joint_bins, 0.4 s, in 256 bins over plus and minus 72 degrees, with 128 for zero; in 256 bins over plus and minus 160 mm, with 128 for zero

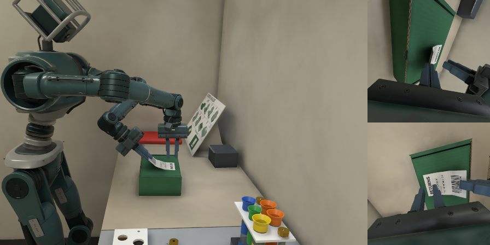R joints 95 24 -109 83 -84 74 -35, 520 -112 981, 2 -1 -100, -100 -4 -2, 20. L joints 81 -6 -110 100 -150 91 27, 430 -108 967, 76 -5 -65, 65 2 76, 0. Torso joints 473. Base. Camera 490 -1264 1403, 6 97 -24, 100 -5 5

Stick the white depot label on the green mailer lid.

122 127 125 128 123 122 131 47 125 127 125 126 126 128 130 1 128 128 128 128
